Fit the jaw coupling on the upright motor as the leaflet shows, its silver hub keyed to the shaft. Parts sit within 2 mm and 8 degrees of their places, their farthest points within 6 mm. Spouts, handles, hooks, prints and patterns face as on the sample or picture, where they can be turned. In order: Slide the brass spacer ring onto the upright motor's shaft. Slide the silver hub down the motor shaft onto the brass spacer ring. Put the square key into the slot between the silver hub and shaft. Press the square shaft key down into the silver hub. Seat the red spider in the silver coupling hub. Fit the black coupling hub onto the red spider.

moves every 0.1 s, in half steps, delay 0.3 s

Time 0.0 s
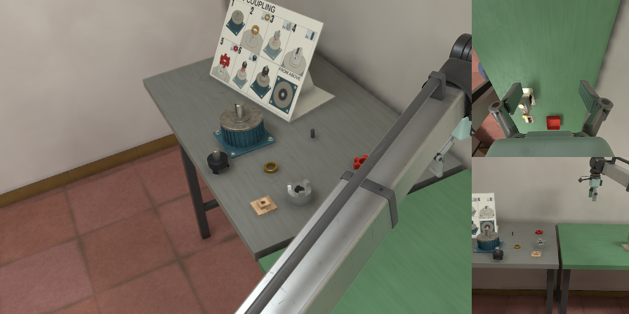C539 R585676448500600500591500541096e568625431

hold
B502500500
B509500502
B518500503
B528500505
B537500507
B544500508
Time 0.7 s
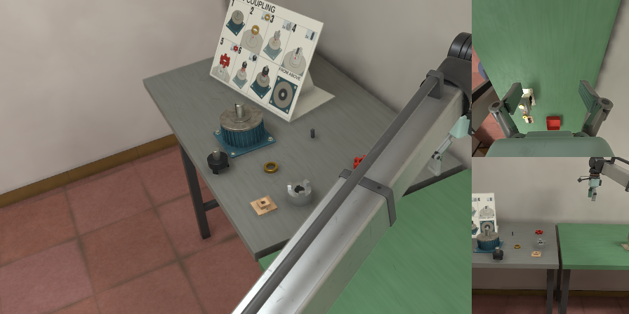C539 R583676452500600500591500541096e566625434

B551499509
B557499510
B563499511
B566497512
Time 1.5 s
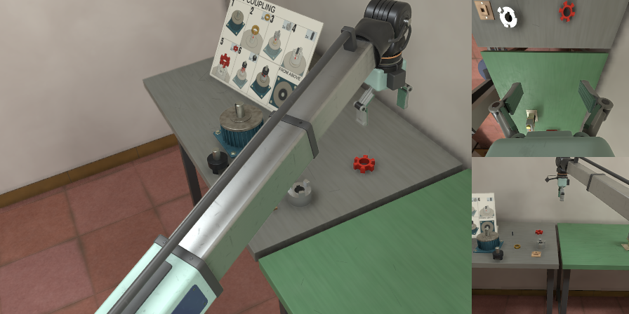C539 R552676507500600500588500547096e538625484

B568494512
B564494512
B560494511
B554494510
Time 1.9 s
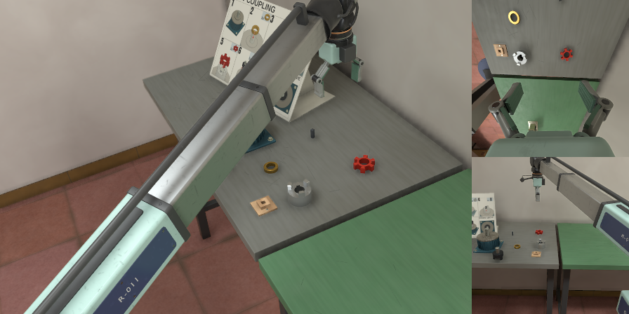C539 R534676535500600500587500550096e520625516

B548495509
B541495507
B533495506
B524497504
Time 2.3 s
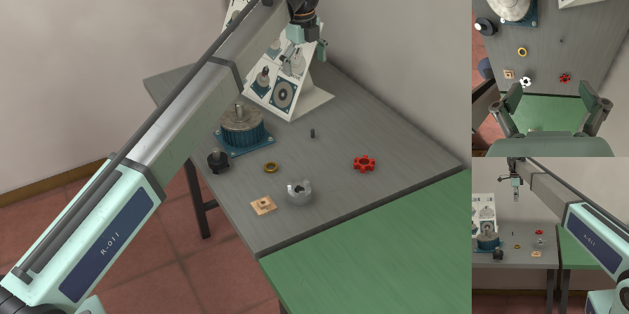C539 R519676561500600500585500552096e504625541

B514498503
B506499501
hold
hold
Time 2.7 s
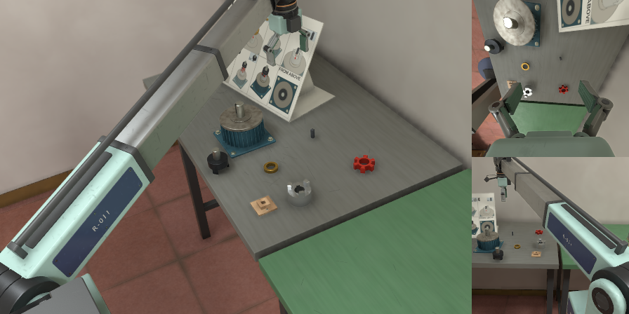C539 R511676572500600500584500554096e498625553

hold
hold
hold
R497510495
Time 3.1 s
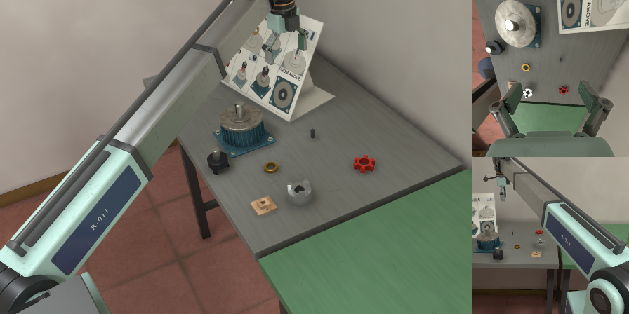C539 R512676572500600500584500554096e498625553

R493524487500502500500
R486544472500510500500
R479560460500518500465
R473572451500530500500
R472576449500538500500
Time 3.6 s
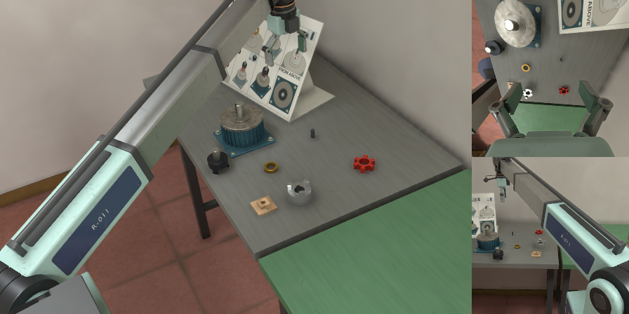C539 R511679571500600500585500553096e496628551

R472574447500542500500
R472572447500544500500
R472574447500544500500
R472574449500544500500
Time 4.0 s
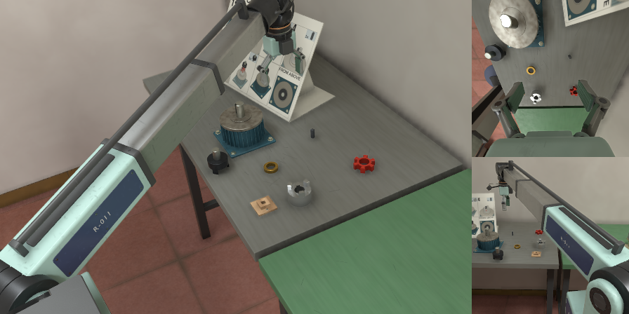C539 R506691563500600500593500536073e491640542

R473576451500544500500
R473576453500544500500
R473578455500544500500
R476580456500542500500
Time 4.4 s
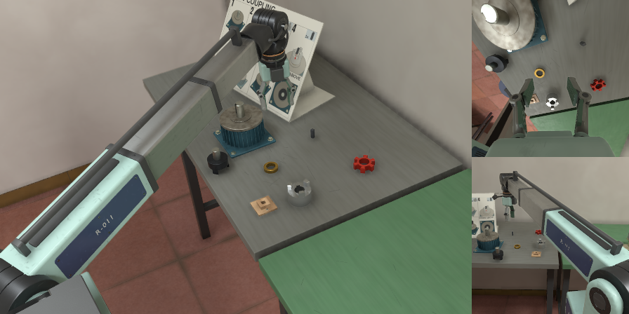C539 R501704554500600500600500510061e486652532

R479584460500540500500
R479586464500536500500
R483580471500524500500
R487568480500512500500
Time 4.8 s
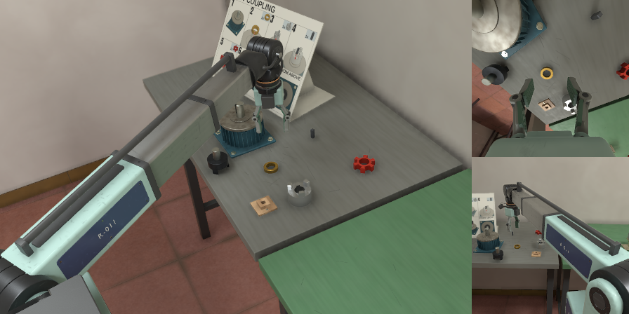C539 R497718545500600500599500483061e481665524

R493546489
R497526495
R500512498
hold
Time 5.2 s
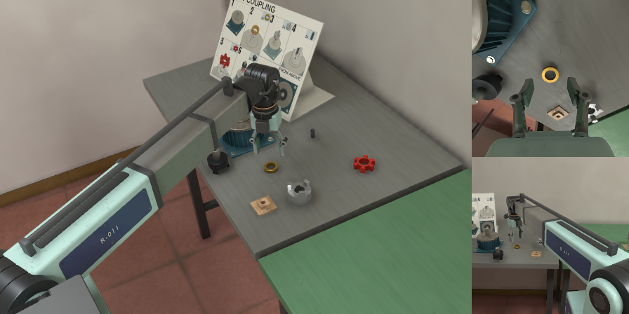C539 R494733541500600500595500469061e479676520

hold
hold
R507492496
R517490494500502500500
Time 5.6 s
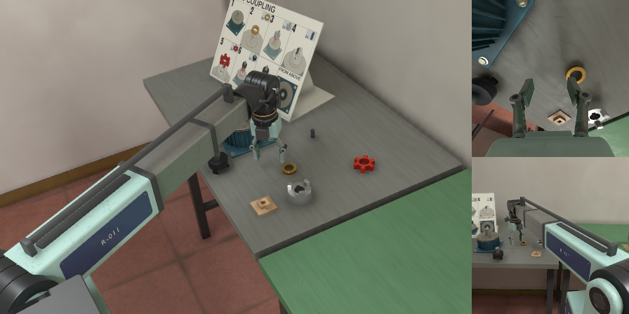C539 R494734540500600500595500470061e479677520

R536494488500506500500
R552506484500508500500
R558520483500510500500
R552530484500508500500
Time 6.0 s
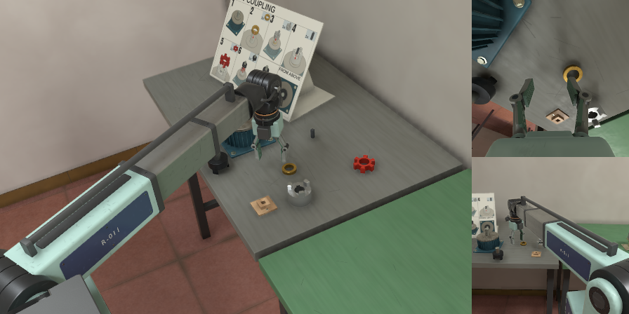C539 R498733539500600500595500468061e481676519

R535532490
R519530494
R506524499
R500518500
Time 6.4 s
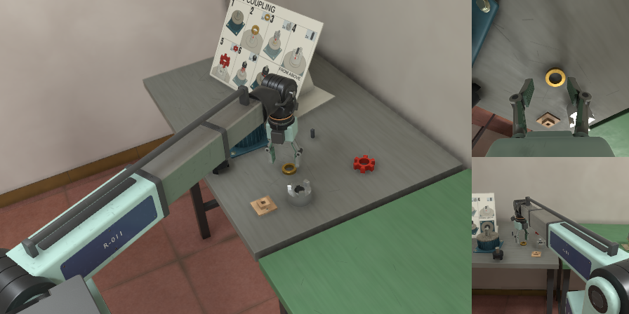C539 R505737537500600500593500464061e489680517

hold
hold
hold
R500500500500500500469
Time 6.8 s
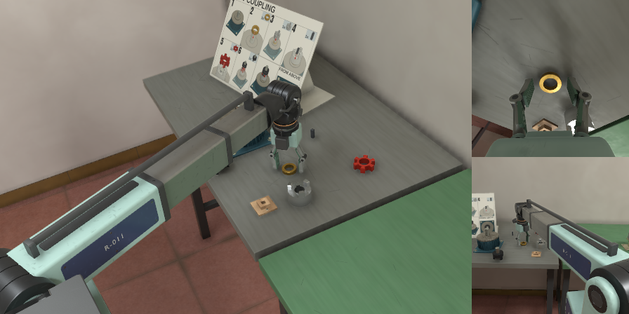C539 R506741536500600500593500464061e490683517

hold
hold
hold
hold
hold
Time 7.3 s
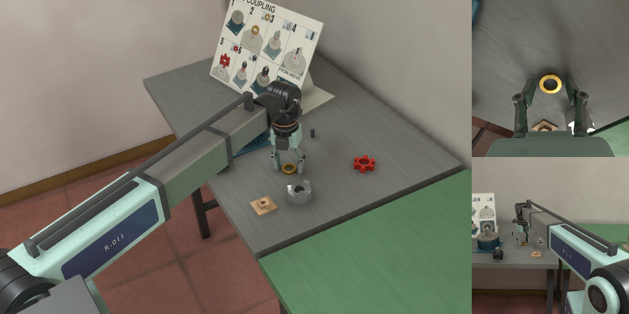C539 R506741536500600500593500464040e490683517

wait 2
R500488500
R498472502
R497442505
R492416510
R483398522
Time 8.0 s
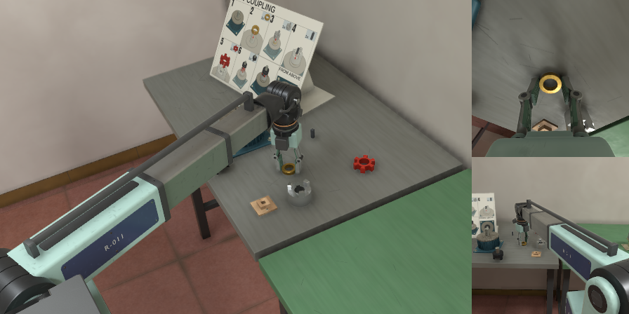C539 R506739536500600500593500464040e490681517

R473390535
R462396552
R455406565
R444420578
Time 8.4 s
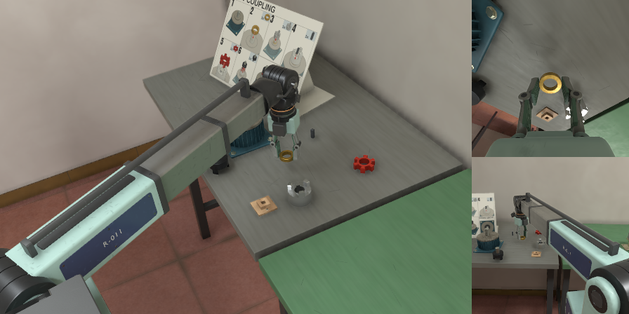C539 R504725539500600500593500464040e488667520

R437434586
R433450593
R429462596
R428478600
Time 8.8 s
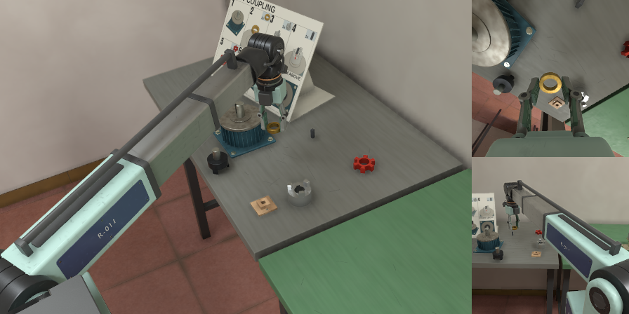C539 R496709551500600500593500464040e480654532

R430490598
R439502584
R453510566
R470512542
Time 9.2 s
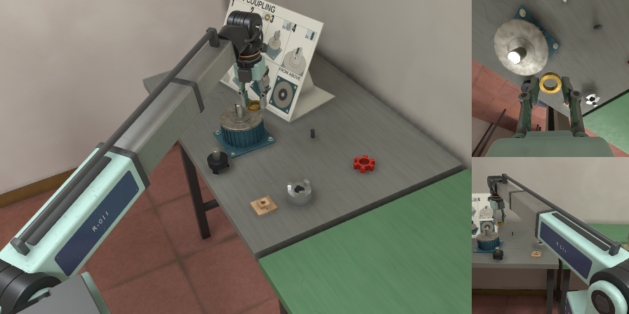C539 R483703568500600500593500464040e470649548

R483512522
hold
R498504502
hold
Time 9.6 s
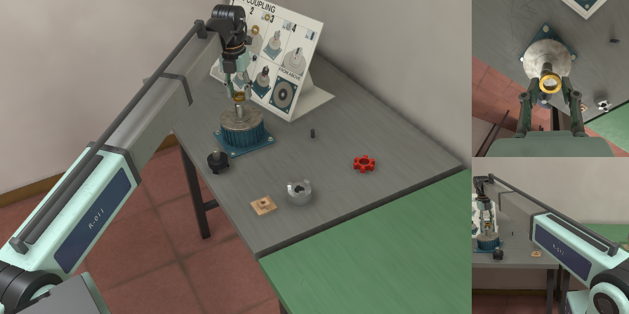C539 R475704579500600500593500464040e464651557

hold
hold
hold
hold
R500506498
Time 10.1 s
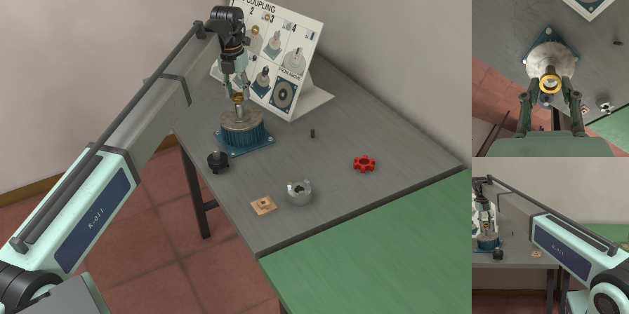C539 R475705580500600500593500464040e464651557

R500512498
R500518498
R500518498
R500516500
R500514500
R500516500
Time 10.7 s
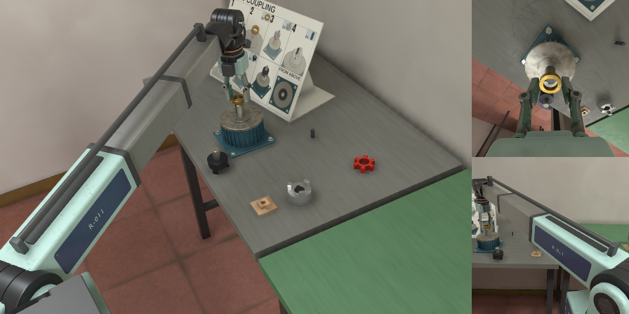C539 R475708579500600500593500464040e464654557

R500524500
R500532500
R500538500
R500538500
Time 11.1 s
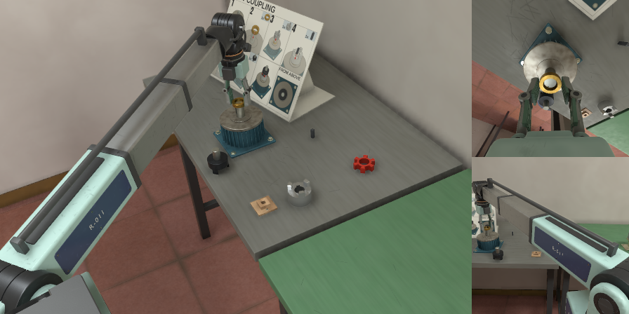C539 R475711579500600500593500464040e464657557

R500534500
R500526500
R500518500
hold
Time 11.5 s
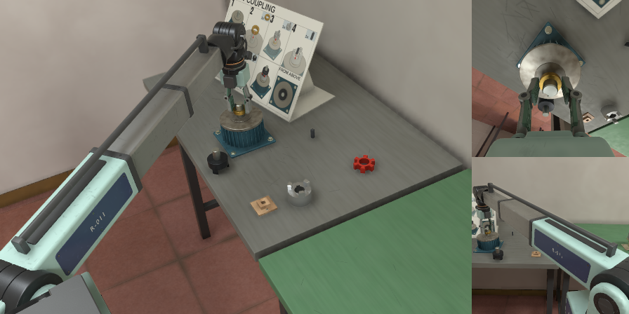C539 R475718579500600500593500464040e464662557

hold
R500502500
hold
hold
R500502500500502500514
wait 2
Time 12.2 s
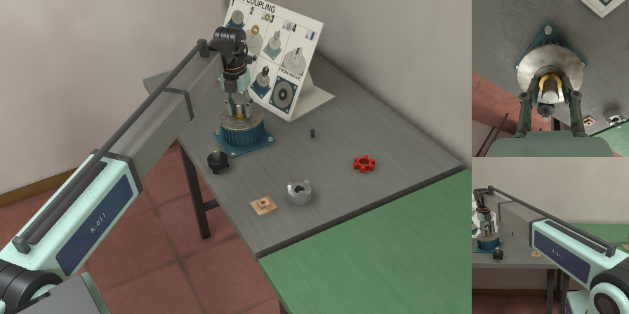C539 R475720579500600500593500464040e464664557

hold
hold
hold
hold
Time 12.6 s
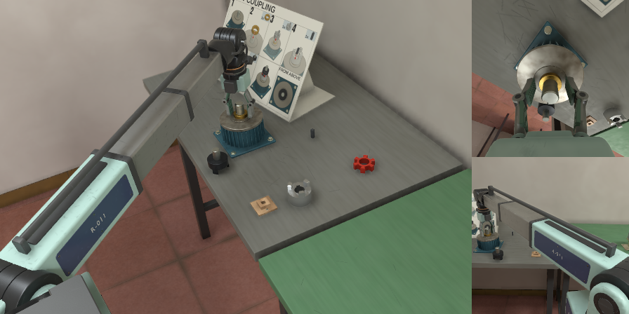C539 R475720579500600500593500463054e464665557

hold
R500488500
R500470500
R500440498
R503416493
R510396481
R517390465498500500526
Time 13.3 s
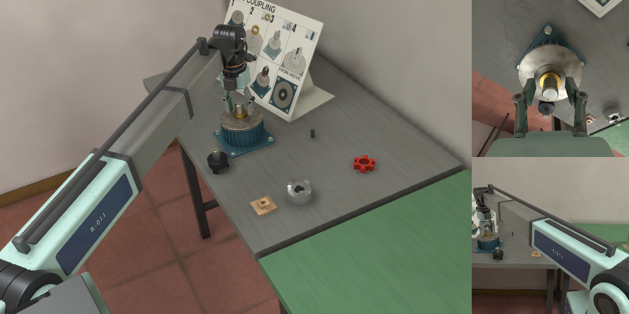C539 R475716579500600500593500463054e464661557

R528398442
R538414424
R548438405
R552460396
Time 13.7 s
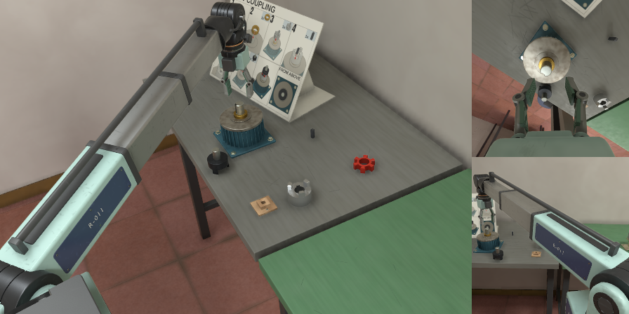C539 R477697574500600500593500463057e466644552

R555482389
R556498387500500500500
R555516387
R555530391
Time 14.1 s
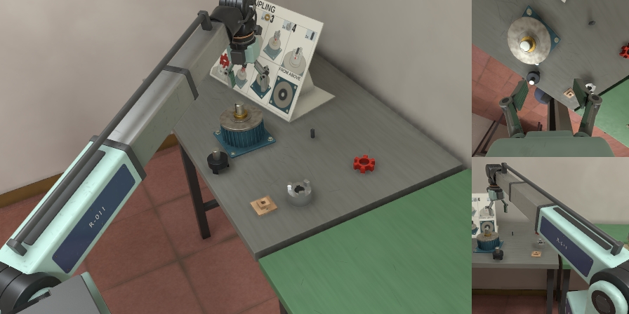C539 R486688556500600500593500463080e474637536

R552542394
R553552398
R549562401
R547572407
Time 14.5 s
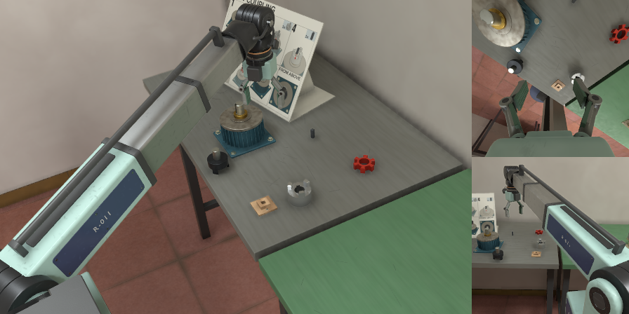C539 R496692537500600500593500463080e481641517

R542584415
R538592424
R534600433
R528600444
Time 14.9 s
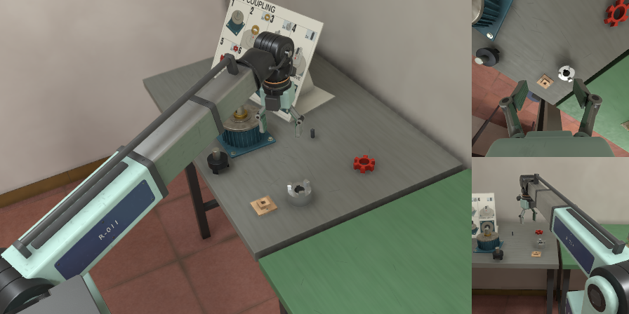C539 R506707518500600500593500463080e488652502

R519588459
R512572473
R507548484
R505528493
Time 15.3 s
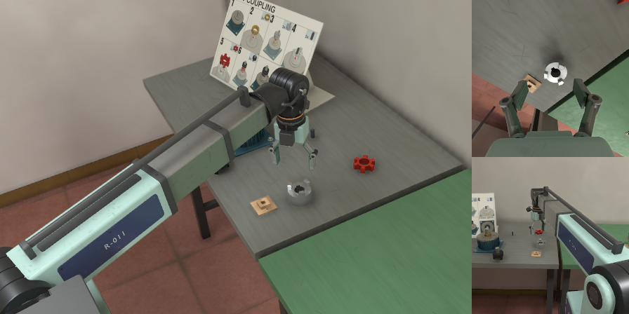C539 R510722509500600500593500463080e492667492

R502512498
hold
hold
hold
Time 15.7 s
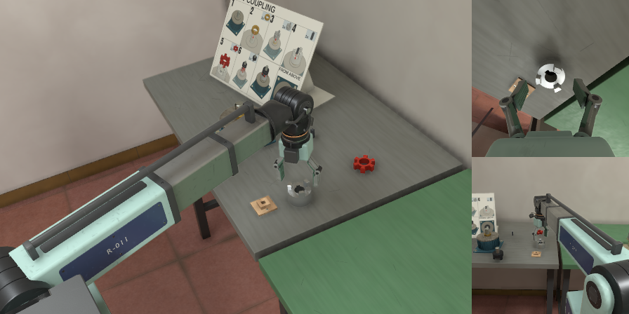C539 R511729507500600500593500463080e493672490

R500514500
R500528498500502500500
R500544498
R500550500
R500544500
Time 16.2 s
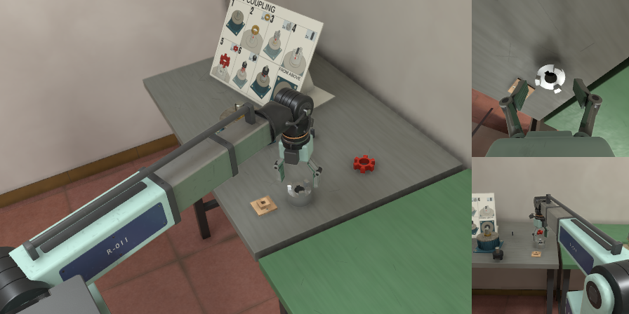C539 R511731507500600500593500463080e493674490

R500528500
R500514500
hold
hold
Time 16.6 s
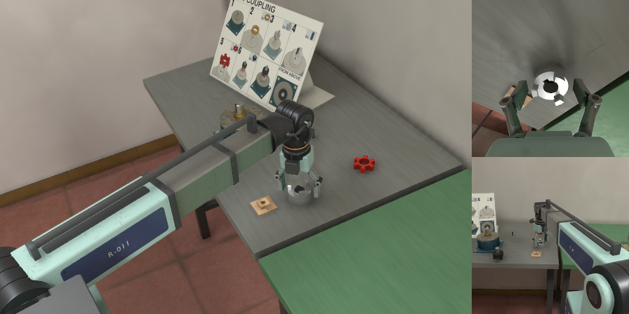C539 R511738507500600500593500462080e493681490

R500500500500500500468
hold
hold
hold
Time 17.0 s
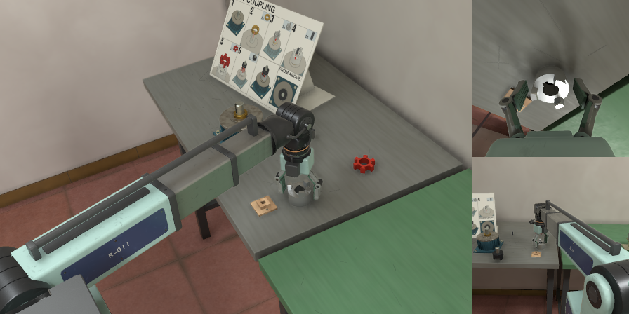C539 R511739507500600500593500462075e493681490

hold
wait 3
R500486500
R498468502500498500500
R496436509500490500500
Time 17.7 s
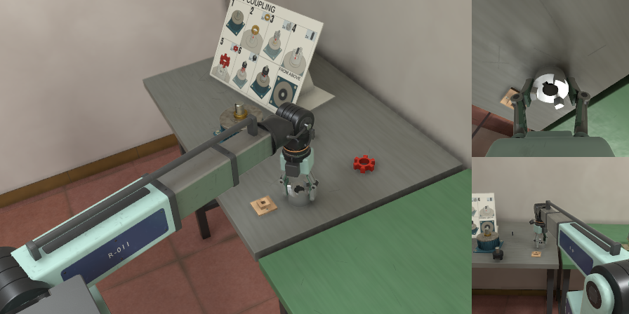C539 R511739507500600500593500462058e493681490

R490410519500480500500
R483400535500460500500
R476404548500442500500
R469416562500432500500
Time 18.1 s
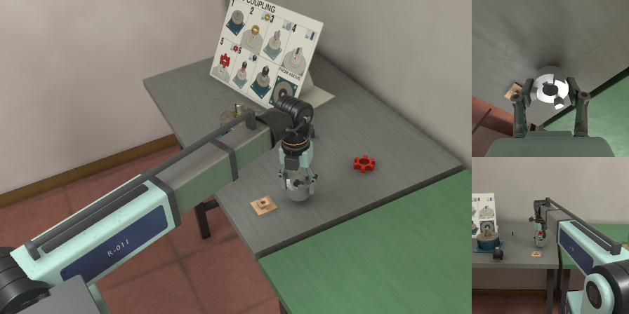C539 R510727509500600500595500469058e492673491

R464426570500428500500
R460438577500428500500
R459448583500426500500
R458456587500426500500
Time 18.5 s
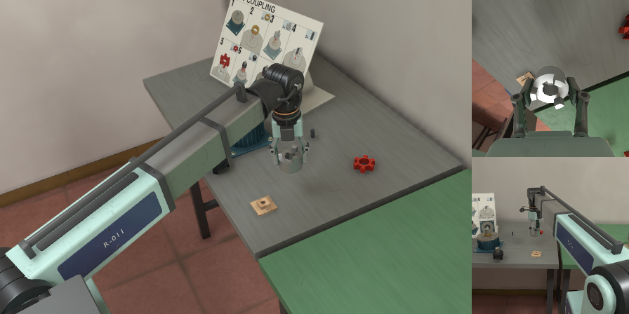C539 R505714518500600500600500505058e488660500

R455462590500426502500
R453470591500428502500
R453474593500428500500
R454480595500428500500
